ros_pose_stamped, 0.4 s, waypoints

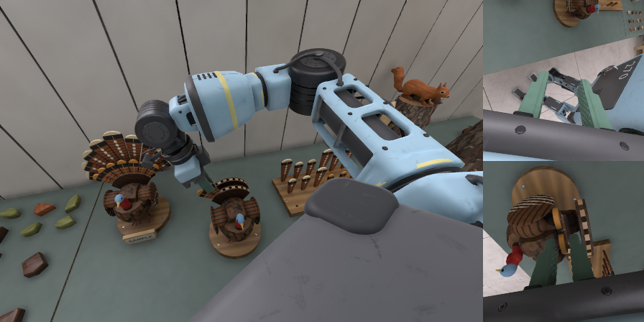R 452 -196 209, -15 -32 -94, 91 -42 -1, 17. L 329 257 410, 0 -70 -71, -72 -49 48, 37. Base. Head -40 42. Camera 146 -54 581, 57 -48 -66, -64 -77 0
right_pose: {position: {x: 0.4521, y: -0.1957, z: 0.2087}, orientation: {x: 0.827, y: 0.533, z: -0.152, w: 0.094}}
right_gripper: {position: 0.0167}
left_pose: {position: {x: 0.3286, y: 0.2568, z: 0.4101}, orientation: {x: 0.850, y: -0.363, z: 0.151, w: 0.349}}
left_gripper: {position: 0.0375}
base: {forward: 0.0000, left: 0.0000, turn_left: 0.000}
head: {pan: -0.697, tilt: 0.725}

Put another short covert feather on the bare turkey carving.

right_pose: {position: {x: 0.4538, y: -0.1919, z: 0.2196}, orientation: {x: 0.827, y: 0.533, z: -0.152, w: 0.094}}
left_pose: {position: {x: 0.3286, y: 0.2569, z: 0.4101}, orientation: {x: 0.850, y: -0.363, z: 0.151, w: 0.349}}
base: {forward: 0.0000, left: 0.0001, turn_left: 0.000}
